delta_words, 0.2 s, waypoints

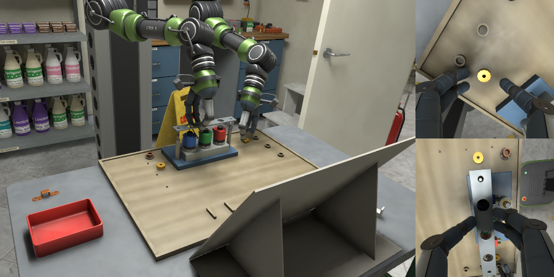R 1 396 869, -8 100 1, -52 -5 85, 22, tips 0 -20 145, 12 19 146, -12 19 146. L 158 476 997, 1 100 0, -40 0 -92, 46, tips 0 32 145, 12 -31 147, -12 -31 146. Base. Camera 523, 3 45 89, 100 -7 0

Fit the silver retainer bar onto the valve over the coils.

R left 1 down 4 tipaway 0 close 15t500521492i500484495m500480492 L away 1 open 1t500501500i500500500m500500500 B500500500
